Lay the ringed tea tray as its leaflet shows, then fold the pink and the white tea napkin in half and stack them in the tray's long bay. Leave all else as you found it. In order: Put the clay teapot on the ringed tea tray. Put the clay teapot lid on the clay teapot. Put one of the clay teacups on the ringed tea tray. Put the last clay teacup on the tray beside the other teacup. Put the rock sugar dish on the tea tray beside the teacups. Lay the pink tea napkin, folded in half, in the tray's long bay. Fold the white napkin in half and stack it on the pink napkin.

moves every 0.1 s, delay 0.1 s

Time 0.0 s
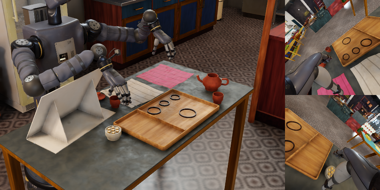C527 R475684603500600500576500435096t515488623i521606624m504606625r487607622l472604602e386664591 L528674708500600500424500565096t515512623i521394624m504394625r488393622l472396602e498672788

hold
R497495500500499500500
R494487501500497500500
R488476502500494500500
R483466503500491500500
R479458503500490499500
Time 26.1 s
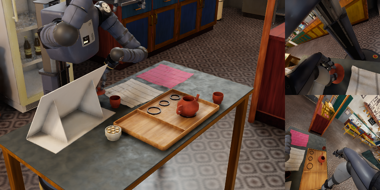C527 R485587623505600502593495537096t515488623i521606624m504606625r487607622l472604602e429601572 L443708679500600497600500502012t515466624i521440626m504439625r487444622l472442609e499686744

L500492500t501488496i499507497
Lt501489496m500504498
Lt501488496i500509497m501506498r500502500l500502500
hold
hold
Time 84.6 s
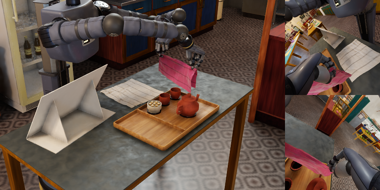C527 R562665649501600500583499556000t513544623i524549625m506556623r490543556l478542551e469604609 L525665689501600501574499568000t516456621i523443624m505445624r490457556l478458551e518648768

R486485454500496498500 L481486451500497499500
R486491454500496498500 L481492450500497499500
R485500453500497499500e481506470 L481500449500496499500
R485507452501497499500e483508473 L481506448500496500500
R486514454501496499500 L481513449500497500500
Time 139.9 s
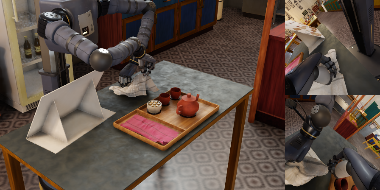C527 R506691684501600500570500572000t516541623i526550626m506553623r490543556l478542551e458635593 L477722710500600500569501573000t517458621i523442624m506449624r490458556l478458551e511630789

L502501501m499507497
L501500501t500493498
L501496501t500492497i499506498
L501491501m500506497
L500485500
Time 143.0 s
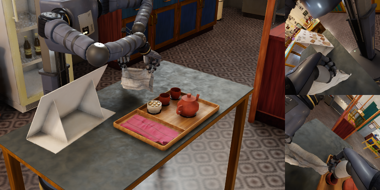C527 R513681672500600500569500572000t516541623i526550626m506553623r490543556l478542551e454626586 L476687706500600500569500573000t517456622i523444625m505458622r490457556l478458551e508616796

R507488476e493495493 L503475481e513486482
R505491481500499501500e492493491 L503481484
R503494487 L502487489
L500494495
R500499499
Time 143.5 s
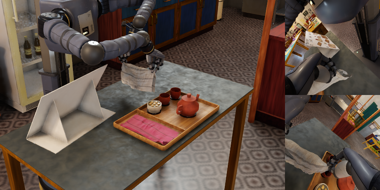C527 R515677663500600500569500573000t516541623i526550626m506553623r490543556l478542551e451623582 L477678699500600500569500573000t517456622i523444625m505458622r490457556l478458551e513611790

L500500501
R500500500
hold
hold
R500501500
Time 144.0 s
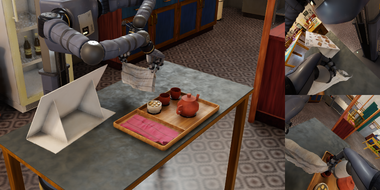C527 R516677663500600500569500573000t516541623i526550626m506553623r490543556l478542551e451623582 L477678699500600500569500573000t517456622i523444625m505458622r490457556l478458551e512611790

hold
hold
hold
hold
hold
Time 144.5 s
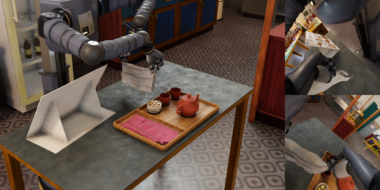C527 R516677663500600500569500573000t516541623i526550626m506553623r490543556l478542551e451623582 L477678699500600500569500573000t517456622i523444625m505458622r490457556l478458551e512611790

hold
R503499491 L502499491500500499500
R507498480 L504498480500500498500
R511498469500499499500 L507496469500500498500
R513498462 L509495462500499497500
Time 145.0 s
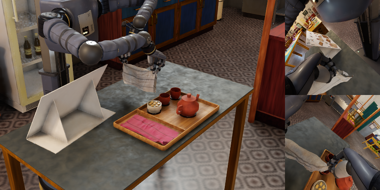C527 R518676656500600500568500573000t516541623i526550626m506553623r490543556l478542551e448623580 L479677692502600500569499573000t517456622i523444625m505458622r490457556l478458551e517610781

R514497459 L510495459500499497500
R514496459499499500500 L510495459500499497500e513491456
R515496460 L510495460499499497500
R517496460499499499500e494499496 L512495461499499496500
R519496461e499497499 L514495462500499496500
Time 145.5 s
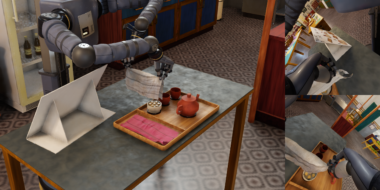C527 R526674634501600499567500574000t516541623i526550626m506553623r490543556l478542551e443624576 L485675670508600500567495574000t517454621i523446624m505458622r490457556l478458551e523606759

R519496461 L517496463500499496500i499506498
R520496463499499500500 L519496463499499496500
R521496465 L519496465499499497500
R514498478500499499500 L512498479500500498500m501500499
L504499493
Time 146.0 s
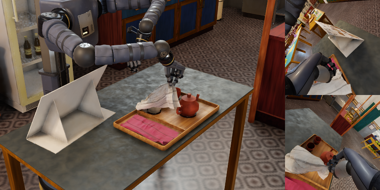C527 R536673616502600499566500575000t516541623i526550626m506553623r490543556l478542551e445624578 L493673652513599500566491575000t517454621i523446624m505457622r490457556l478458551e524606743

hold
L499499501500500500500t500494498i499506498m500500499r500500499
Lt499503501i500502500m500497502r500499498l500499498
Lt498506501i500499500m500495502r499500500l501500500
Lt498506501r500501502l501501502
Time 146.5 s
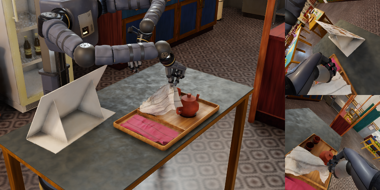C527 R536673616502600499566500575000t516541623i526550626m506553623r490543556l478542551e445624578 L493673652513599501566491575000t517456622i524445625m506455623r490456555l478457550e524606743

Li500501500m500496502r500502504l501502504
Li500501500r500501504
Ll500501502
Lt498504502i500504500m500495502r500502508l500502507
Lt498507502i500499501m500489502r500501504l500501503
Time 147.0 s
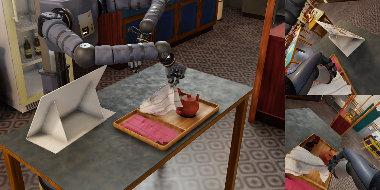C527 R536673616502600499566500575000t516541623i526550626m506553623r490543556l478542551e445624578 L493673652513599501566491575000t516459623i524446625m505452625r490459561l478460555e524606743

R499498501 L501503500498500498500t498514502i500487501m500481501
R497495502 L502507499495500496500t499521501i501478500m501476500r500500502l501500502
R495491504500500501500 L502511498491500493500t500518501i500479500m501480500r500500502l501500502
R493488506501500501500 L504515497488500490500t500512500
R492485507 L504519496486500489500r500500501
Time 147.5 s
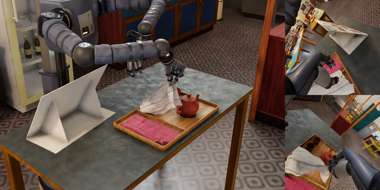C527 R534669617501600499566500575000t516541623i526550626m506553623r490543556l478542551e444623577 L495677650523597489565493576042t515481625i524425626m506424626r490460566l479461559e524608745

R491485508 L504520496486501488500
R491485507500500501500 L504520496486501488500
R492487507 L504519495486501489500
R494489506 L504514496488500491500
R496492504 L503509498492500493500
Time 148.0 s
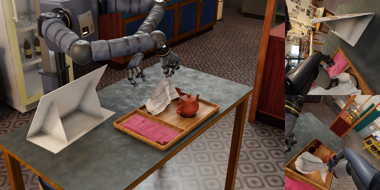C527 R530662621501600499566500575000t516541623i526550626m506553623r490543556l478542551e442619575 L498687647541585466565500576045t515483624i524423626m506423626r490460566l479461559e524622751

R497496502501501501500 L502505499496500496500
L501502499
R499500499500500500500
R500500499
hold
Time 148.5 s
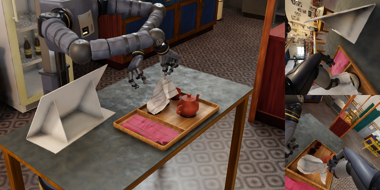C527 R529661621500600500566500575000t516541623i526550626m506553623r490543556l478542551e441619575 L498688647543582463565500576045t515483625i524423626m506423626r490460566l479461559e523625753

R500500501
hold
hold
hold
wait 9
L503502501499500498500t500504500i500496500m500497500
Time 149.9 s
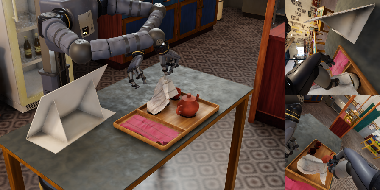C527 R529661621500600500566500575000t516541623i526550626m506553623r490543556l478542551e441619575 L499688647543582463565500576045t515483625i524423626m506423626r490460566l479461559e523625753

L506504502497500497500t500512500i500488500m500488500
L508506502497500496500t500520500i500480500m500480500
L509506503497500496500
L509506502497500496500i500491499
L508506502497500496500
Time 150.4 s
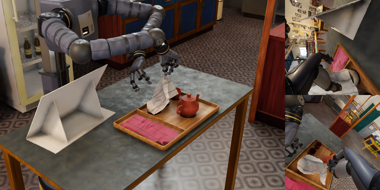C527 R529661621500600500566500575000t516541623i526550626m506553623r490543556l478542551e441619575 L503691648549577459565500576085t515503625i524403626m507403626r490460566l479461559e522630756

L508505502496500496500
L509505502496500497500
L509506502497500497500
L508506502497500496500
L507506502497500496500
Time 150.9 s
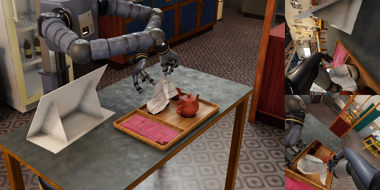C527 R529661621500600500566500575000t516541623i526550626m506553623r490543556l478542551e441619575 L508694648553571454565500576086t514504624i524403625m507403626r490460566l479461559e520635761

L507505502498500497500
L504503501499500498500
hold
hold
L504504497500502500500
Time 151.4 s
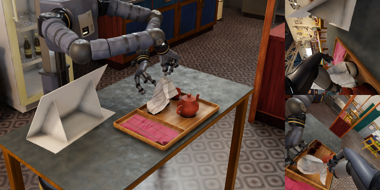C527 R529661621500600500566500575000t516541623i526550626m506553623r490543556l478542551e441619575 L510695649556568453565500576086t515504624i524403625m507403626r490460566l479461559e519637762

L509509494500504500500
L512512492500506500500
L511513491500507500500
L512513491500506500500
L512513491500506500500
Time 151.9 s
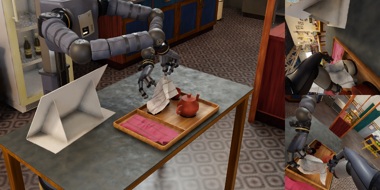C527 R529661621500600500566500575000t516541623i526550626m506553623r490543556l478542551e441619575 L515701644551568447572500569086t515504624i524403625m507403626r490460566l479461559e522633756

L511512492500506500500
L510510494500505500500
L506505497
L502501499500501500500
hold
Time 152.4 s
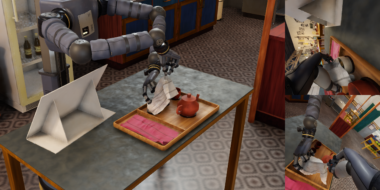C527 R529661621500600500566500575000t516541623i526550626m506553623r490543556l478542551e441619575 L519705641547568444577500564086t515504624i524403625m507403626r490460566l479461559e523628749

Lt500496500i500505500m500504500
hold
Lt500496500i500505500m500504500
Lt500496500i500506500m500504500
Lt500496500i500506500m500505500
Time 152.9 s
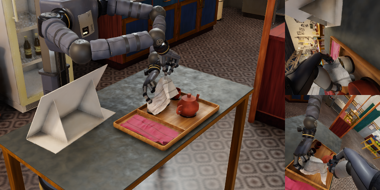C527 R529661621500600500566500575000t516541623i526550626m506553623r490543556l478542551e441619575 L519705641547568444577500564076t515499625i524409625m506407626r490460566l479461559e523628749

Lt500496500i500506500
Lt500496500i500505500m500505500
Lt500496500i500505500m500505500
Lt500496500i500505500m500505500
Lt500496500i500505500m500505500
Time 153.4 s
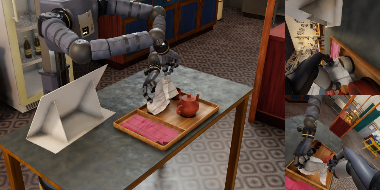C527 R529661621500600500566500575000t516541623i526550626m506553623r490543556l478542551e441619575 L519705641547568444577500564062t515493625i524418625m506415626r490460566l479461559e523628749

Lt500496500i500505500m500505500
Lt500496500i500505500m500505500
Lt500496500i500505500m500506500
Lt500496500i500505500m500506500
Lt500496500i500505500m500506500
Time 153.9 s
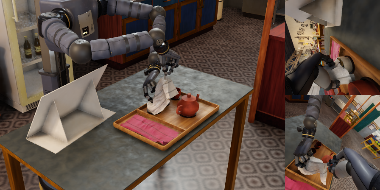C527 R529661621500600500566500575000t516541623i526550626m506553623r490543556l478542551e441619575 L519705641547568444577500564049t515487625i524425625m506423626r490460566l479461559e523628749

Lt500496500i500505500m500506500
Lt500496500i500505500m500506500
Lt500495500i500505500m500506500
Lt500495500i500505500m500506500
Lt500495500i500505500m500506500
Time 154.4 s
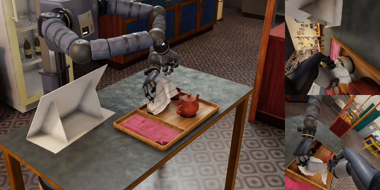C527 R529661621500600500566500575000t516541623i526550626m506553623r490543556l478542551e441619575 L519705641547568444577500564034t515481625i524433625m506432626r490460566l479461559e523628749

Lt500495500i500505500m500506500
Lt500495500i500505500m500506500
Lt500494500i500505500m500506500
Lt500494500i500505500m500506500
Lt500494500i500505500m500506500
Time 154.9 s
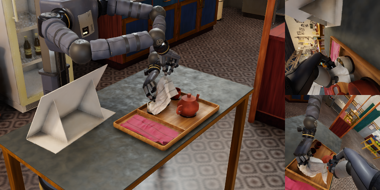C527 R529661621500600500566500575000t516541623i526550626m506553623r490543556l478542551e441619575 L519705641547568444577500564018t515474625i524440625m506441626r490460566l479461559e523628749

Lt500494500i500505500m500506500
Lt500494500i500505500m500506499
Lt500494500i500506500m500506499
Lt500494500i500506500m500506500
Lt500494500i500506499m500505500
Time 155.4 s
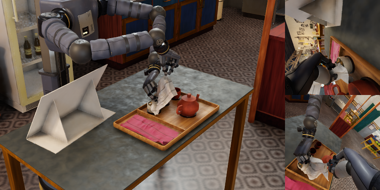C527 R529661621500600500566500575000t516541623i526550626m506553623r490543556l478542551e441619575 L519705641547568444577500564001t515465625i524448626m506450625r490460566l479461559e523628749

Lt500494500i500505499m500504500
Lt500493499
Lt500491499
Lt500491498i498503499m499505498
Lt501484495i497506498m499508496r500500498l500500498
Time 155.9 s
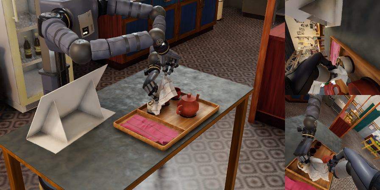C527 R529661621500600500566500575000t516541623i526550626m506553623r490543556l478542551e441619575 L519705641547568444577500564000t515463626i525451625m507450627r490460566l479461559e523628749

Lt502478491i496509496m498511493r500500497
Lt502477491i497510496m498511493l501500497
Lr500500497
Lr500500497l501499498
Ll500500498
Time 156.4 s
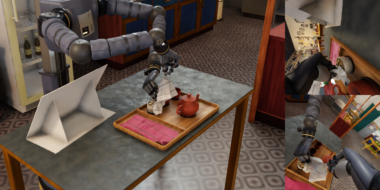C527 R529661621500600500566500575000t516541623i526550626m506553623r490543556l478542551e441619575 L519705641547568444577500564000t514461625i525451625m502453625r490460562l479461556e523628749

Lr500500497l500500498
Ll500500498
Lr500499497l500499498
Lr500499497l500499498
Ll500499498
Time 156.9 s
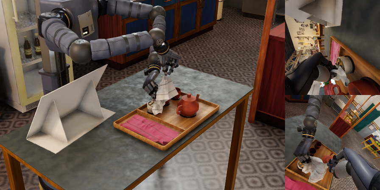C527 R529661621500600500566500575000t516541623i526550626m506553623r490543556l478542551e441619575 L519705641547568444577500564000t514461625i525451625m502453625r490459558l479460553e523628749

Lr500499498
Ll500499499
Lr499499499
Lr499499499
Lr499498499
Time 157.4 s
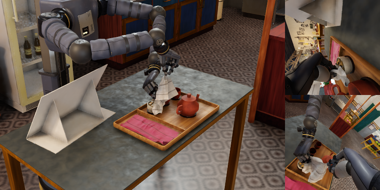C527 R529661621500600500566500575000t516541623i526550626m506553623r490543556l478542551e441619575 L519705641547568444577500564000t514461625i525451625m502453625r490458556l478458551e523628749

hold
hold
hold
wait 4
L499499500
R502501498 L498496499502499502500
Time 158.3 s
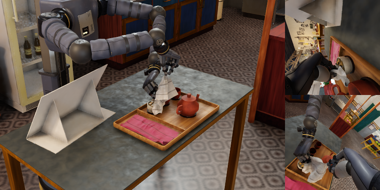C527 R529661621500600500566500575000t516541623i526550626m506553623r490543556l478542551e441619575 L519705641547568444577500564000t514461625i525451625m502453625r489457556l478458551e523628749

R504501495501500499500 L498491498505499503500
R505503492502500498500 L496484497509499505500
R507504488503500497500 L494479496511498506500m503508496
R508504487503500497500 L494477496513496507500
R509504487503500497500 L494477497513496507500m502509495
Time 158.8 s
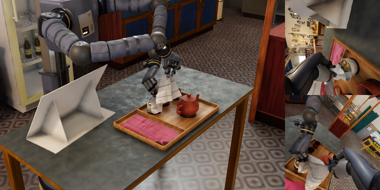C527 R533663617504600504566495575000t516541623i526550626m506553623r490543556l478542551e441622575 L516697640542580457575496566000t515461625i525451625m507452626r489457556l478458551e523604735

R509504489503500498500 L495479497512496506500
R508503491503500498500 L495482496510496505500e473451458
R507504492502499498500 L495484496509497505500e477467471
R508504491502499498500e503502502 L495485496509497505500e482477480
R509503491502500498500 L494485496510496505500e484482484
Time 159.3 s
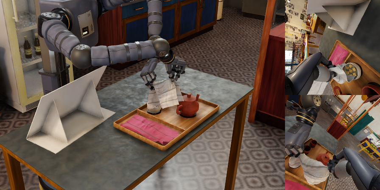C527 R537665612507599509565489575000t516541623i526550626m506553623r490543556l478542551e443625576 L514688639535590476571491569000t516461625i525450626m508452626r489457556l478458551e511580716

R510504490502500497500 L493484495511495506500e484483485
R510506488502500497500 L491483494512494507500e481483482
R511505486503500497500 L490481493512493507500e479483481
R511506486503499498500 L490481493512494507500e480487482
R510505488502499498500 L492483493511495506500e484491485
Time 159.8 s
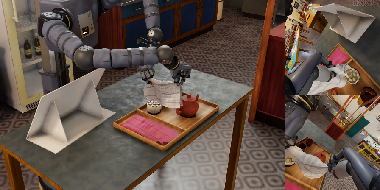C527 R543668605512598514564482575000t516541623i526550626m506553623r490543556l478542551e446627579 L509678637526597499566483573000t516461625i525450626m508452627r489457556l478458551e501572707

R508504492502500498500 L494487495509496504500e489495489
R506502495 L496492498505497503500
L497496499
L499499500
hold
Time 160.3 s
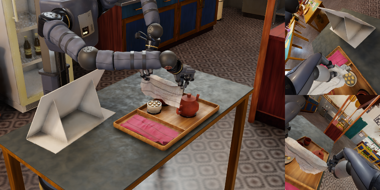C527 R546669603514598516564479574000t516541623i526550626m506553623r490543556l478542551e448628581 L507674635521597508564480574000t516461625i525450626m508452627r489457556l478458551e498570704

hold
hold
hold
hold
R500500500
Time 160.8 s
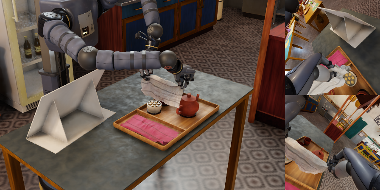C527 R546669603514598516564479574000t516541623i526550626m506553623r490543556l478542551e448628581 L507675635521597508564480574000t516461625i525450626m508452627r489457556l478458551e498570704

hold
hold
hold
hold
R500508499499500500500 L499507500e505507501
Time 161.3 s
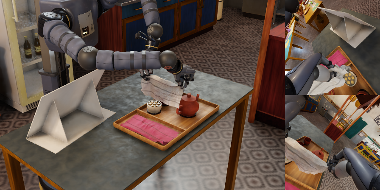C527 R546669602514598516564479574000t516541623i526550626m506553623r490543556l478542551e448628581 L507675636521597508564480574000t516461625i525450626m508452627r489457556l478458551e498570704

R500517498498500501500 L499516499499500501500e512515502
R500525496498500502500 L499523498498500502500e518522504
R500529495497500502500 L498527497497499502500e519527503
R498531494497500501500 L496528496497499502500e517529502
R496529492497500501500 L493527494497500502500e514529501
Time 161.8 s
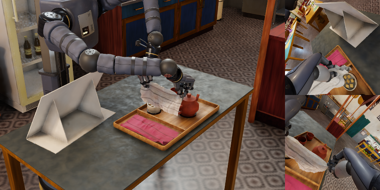C527 R545682600511599511564484575000t516541623i526550626m506553623r490543556l478542551e449633583 L506687634518598505563484576000t516461625i525450626m508452627r489457556l478458551e506582706

R492527487497500502500 L491524490497500502500e511528498
R489525484497500502500 L489522487497500502500e508527496
R488522482497500501500 L487520486498500502500e505526494
R487522481497500501500 L486519485498500502500e502524493
R486520480497500501500 L486518484497500502500e500523491
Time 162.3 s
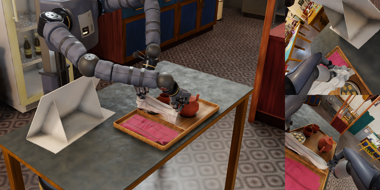C527 R539696592508599506564490576000t516541623i526550626m506553623r490543556l478542551e446638583 L500698627514599501564490576000t516461625i525450626m508452627r489457556l478458551e510597703

R485520479497501501500 L485517484497500502500e500524492
R485519479497501501500 L484517484498500501500e499525492
R486519479497500501500 L484517483498499501500e497524491
R485518478497500501500 L484517483498500502500e496525492
R485518478498500501500 L483516482497500502500e495525491
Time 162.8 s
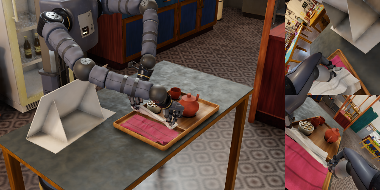C527 R531706581506600502565495576000t516541623i526550626m506553623r490543556l478542551e442641581 L493707618512599497564495577000t516461625i525450626m508452626r489457556l478458551e509610698

R485518478498500501500e498504499 L483517483497500502500e494526491
R486517479497500501500e498504501 L483515483498500502500e493525492
R488514483497500501500e498505501 L485514487e495524494
R491511487e499504501 L489511490499500501500e495519496
R496505491 L493506495e497510498
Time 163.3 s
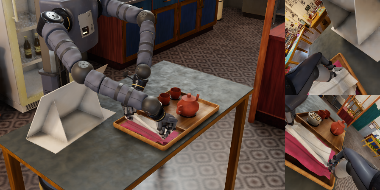C527 R524715572503600498565499576000t515541623i526550626m506553623r490543556l478542551e440644581 L486715609509599494564499577000t516461625i525450626m508452626r489457556l478458551e505623695

L496502499499500500500
R501498499
hold
hold
hold
Le502505503
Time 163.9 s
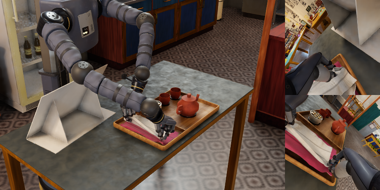C527 R523716572503600498565499576000t515541623i526550626m506553623r490543556l478542551e440644581 L485715609509599493563500577000t516461625i525450626m508452626r489457556l478458551e505624695

Le504512508
Le505518511
Le504521512
Le503522512
Le501523511
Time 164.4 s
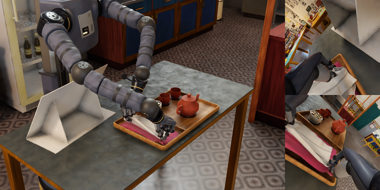C527 R523716572503600498565499576000t515541623i526550626m506553623r490543556l478542551e440644580 L485715609509599493564500577000t516461625i525450626m508452626r489457556l478458551e507633700

Le499525511
Le497526511
L498500501e495527510
Le493527509
Le490528508
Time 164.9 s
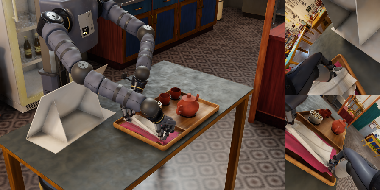C527 R523716572503600498565499576000t515541623i526550626m506553623r490543556l478542551e440644580 L485715609509599493564500577000t516461625i525450626m508452626r489457556l478458551e505647705

Le488526506
R502498498500500498500 L500500500502500498500
R503498497502499496500 L501500498505500496500
R504498495504498493500 L502499495508500494500
R504498494506496491500 L503500493511500492500
